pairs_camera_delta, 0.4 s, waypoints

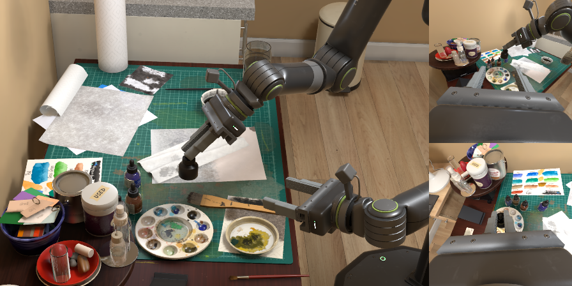R -51 16 1474, -72 68 16, -28 -49 83, 14. L 123 93 1317, -78 -20 60, 62 -44 65, 65. Camera 1118, 4 -80 -60

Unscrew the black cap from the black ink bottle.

R: position x=+85 y=+7 z=-107 rotation rx=-2.8 ry=-4.0 rz=-9.9 grip=-14 | L: position x=+0 y=+0 z=+0
